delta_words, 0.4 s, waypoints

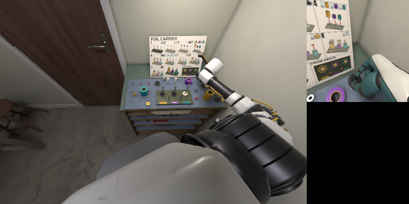R 343 561 587, -25 93 28, 73 0 68, 6, tips 15 32 124, 15 62 125, 7 45 64, -10 42 58, -22 41 52. Base. Camera 672, 0 86 52, 100 0 0

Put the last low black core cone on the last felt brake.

R left 98 up 67 near 105 cw 14 close 6t501507498i501493498m500500500r500499501l500500500 B500500500
